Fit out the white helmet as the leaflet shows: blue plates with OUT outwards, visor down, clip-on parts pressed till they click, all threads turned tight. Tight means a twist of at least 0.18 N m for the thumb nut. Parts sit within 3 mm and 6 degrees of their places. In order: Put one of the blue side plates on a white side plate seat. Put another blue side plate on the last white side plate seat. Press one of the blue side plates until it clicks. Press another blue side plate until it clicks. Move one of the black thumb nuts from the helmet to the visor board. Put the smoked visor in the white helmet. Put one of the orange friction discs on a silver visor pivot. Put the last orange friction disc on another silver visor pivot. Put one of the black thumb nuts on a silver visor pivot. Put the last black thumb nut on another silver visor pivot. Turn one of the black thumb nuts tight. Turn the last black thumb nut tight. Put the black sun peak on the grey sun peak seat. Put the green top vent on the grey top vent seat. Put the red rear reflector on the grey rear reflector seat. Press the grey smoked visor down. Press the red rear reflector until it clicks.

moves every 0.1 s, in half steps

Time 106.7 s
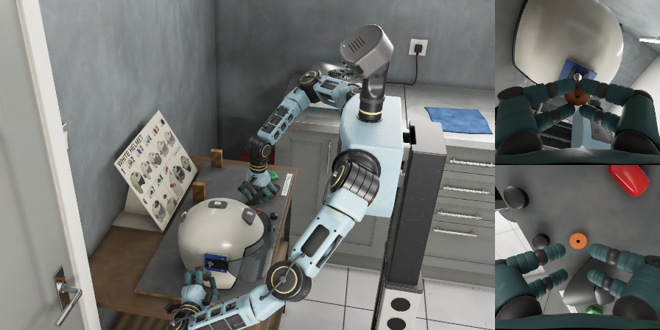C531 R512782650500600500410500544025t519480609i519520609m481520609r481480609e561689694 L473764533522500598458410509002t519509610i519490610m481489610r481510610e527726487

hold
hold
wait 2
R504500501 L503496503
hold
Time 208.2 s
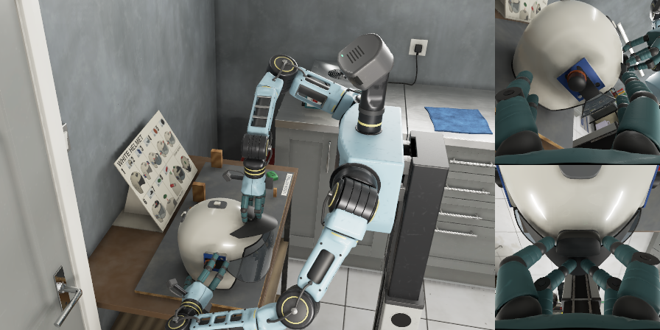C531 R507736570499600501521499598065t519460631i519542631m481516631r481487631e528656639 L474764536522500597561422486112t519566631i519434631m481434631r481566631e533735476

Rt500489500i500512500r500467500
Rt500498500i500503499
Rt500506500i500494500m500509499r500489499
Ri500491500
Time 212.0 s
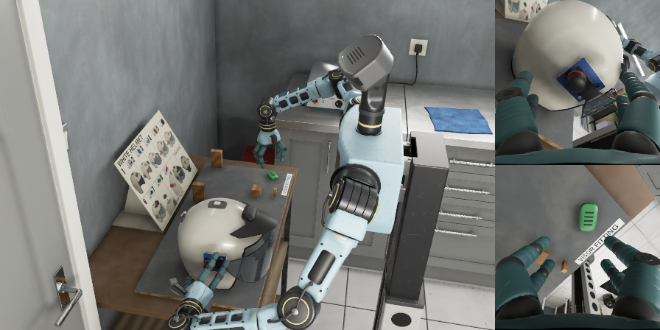C531 R525772705507600496589496545068t519458631i519542631m481542631r481458631e588683687 L474764536522501597561422486112t519566631i519434631m481434631r481566631e533736476

R520548550
R511536528505504508500
hold
hold
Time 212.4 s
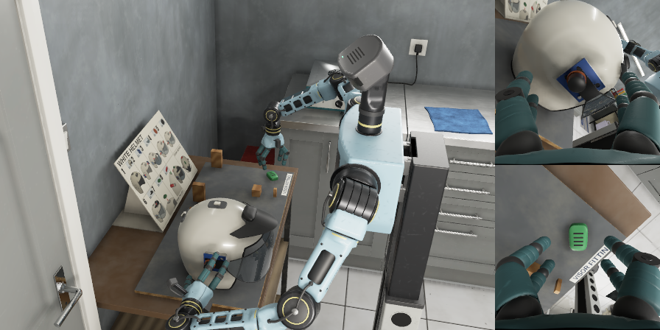C531 R527779711501600499591500542068t519458631i519542631m481542631r481458631e588684687 L474764536522501597561422486112t519566631i519434631m481434631r481566631e533736476

R503502499
hold
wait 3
R499498496
hold
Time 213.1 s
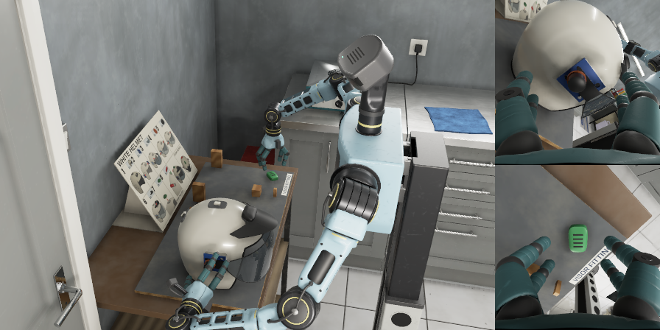C531 R527779711501600499591500541068t519458631i519542631m481542631r481458631e588684687 L474764536522500597561422486112t519566631i519434631m481434631r481566631e533736476

hold
R501498496
hold
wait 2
R503502499t500511500i500489500m500489500r500510500
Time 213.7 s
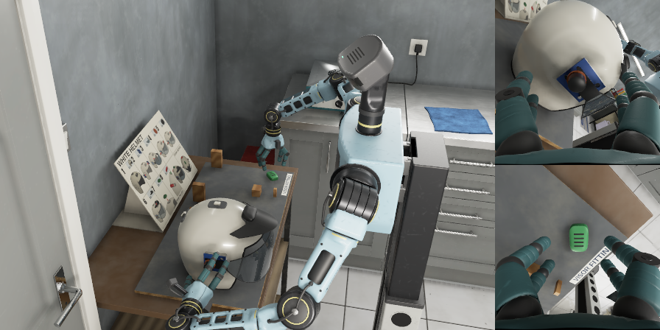C531 R527779711500600500591500542068t519458631i519542631m481542631r481458631e588684687 L474764536522500597561422486112t519566631i519434631m481434631r481566631e533736476

R503506499t500507500i500490500m500490500r500509500
R503512499t500504500i500497500m500497500r500503500
R503516499502502501500t500501500i500499500m500499500r500502500
R505522498t500511498i500485497m500485497r500515497
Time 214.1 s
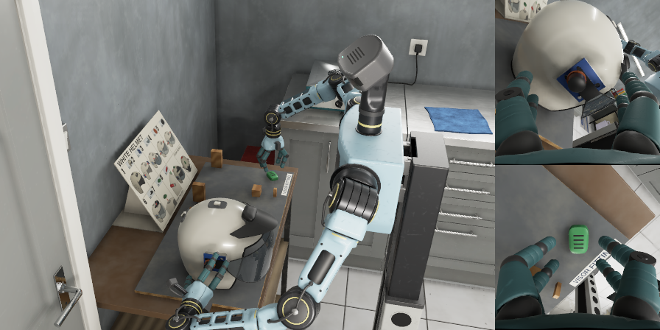C531 R527781711500600500591500541054t519465631i519535631m481535631r481465631e587685687 L474764536522500597561422486112t519566631i519434631m481434631r481566631e533736476

R505526498t500504500i500496500m500496500r500504500
R505530498t500508499i500487498m500487498r500513498
R503530499t500497501i500504501m500504501r500496501
R503530499
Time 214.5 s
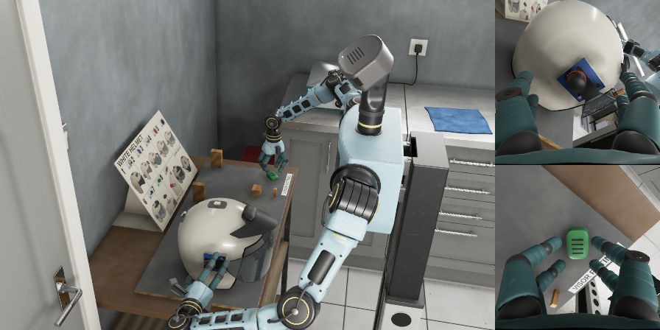C531 R528786711500600500591500541039t519471630i519527630m481526631r481473631e585686687 L474764536522500597561422486112t519566631i519434631m481434631r481566631e533736476

R503528499
R503524499
R503520499
R503514499m500501500
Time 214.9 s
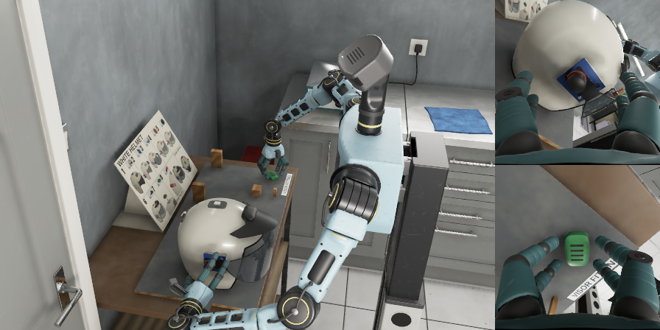C531 R528791711500600500591500541046t519469631i519531631m481531631r481469631e583687687 L474764536522500597561422486112t519566631i519434631m481434631r481566631e533736476

R501510496
hold
R501502498
hold
hold
